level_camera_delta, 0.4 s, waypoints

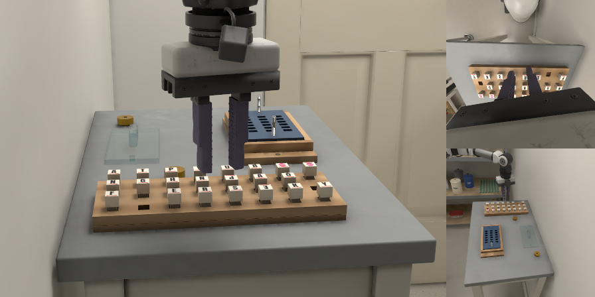R -3 225 683, 0 100 0, -93 0 -36, 24. Base. Camera 1168, 0 30 95, 100 0 0

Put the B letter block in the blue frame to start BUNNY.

R515500538500558500500 B500500500
